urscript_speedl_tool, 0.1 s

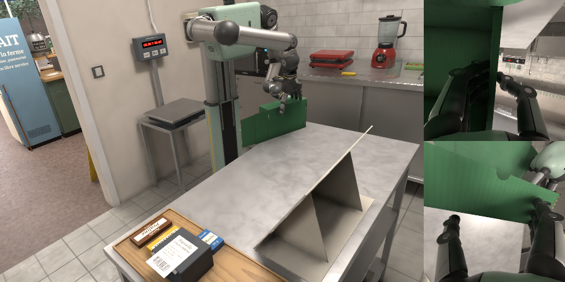R 332 495 1342, 5 97 26, 66 -22 72, 126, tips 0 -76 145, 23 74 146, 0 74 147, -23 74 147. L 419 571 1421, 40 24 -88, 91 0 41, 3, tips 0 9 144, 23 -12 146, 0 -11 146, -23 -11 145. Base. Camera 1516, -5 44 90, 99 11 0

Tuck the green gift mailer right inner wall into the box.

speedl(in_tool([0.000, 0.000, 0.000, 0.00, 0.00, 0.00]), a=5) # right
rq_move(0) # right
set_thumb([0.000, 0.000, 0.000]) # right
set_index([0.000, 0.000, 0.000]) # right
set_middle([0.000, 0.000, 0.000]) # right
set_ring([0.000, 0.000, 0.000]) # right
speedl(in_tool([-0.002, -0.011, 0.008, -0.58, 0.01, -0.16]), a=5) # left
rq_move(255) # left
set_thumb([0.000, 0.000, 0.000]) # left
set_index([0.000, -0.017, 0.004]) # left
set_middle([0.000, 0.000, 0.000]) # left
set_ring([0.000, 0.000, 0.000]) # left
set_base([0.000, 0.000, 0.00])
